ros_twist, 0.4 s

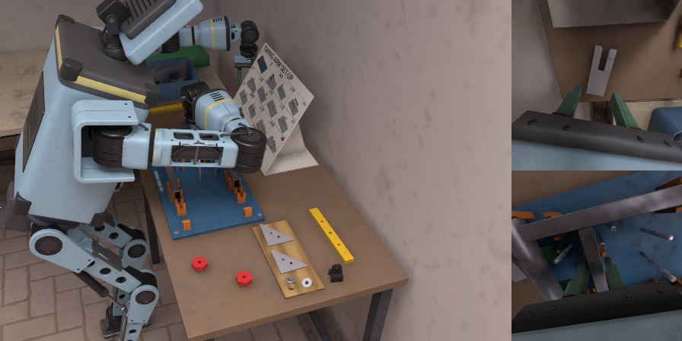R 324 4 58, -2 0 -100, 1 -100 0, 30. L 635 424 55, 0 0 -100, -96 27 0, 54. Base. Camera 33 -1387 1036, 27 76 -60, 95 -32 2

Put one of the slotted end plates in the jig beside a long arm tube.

right_twist: {linear: {x: -0.002, y: 0.000, z: 0.115}, angular: {x: 0.00, y: 0.00, z: 0.00}}
right_gripper: {position: 0.030}
left_twist: {linear: {x: -0.005, y: -0.007, z: -0.092}, angular: {x: 0.00, y: 0.00, z: 0.02}}
left_gripper: {position: 0.054}
cmd_vel: {linear: {x: 0.000, y: 0.000}, angular: {z: 0.000}}
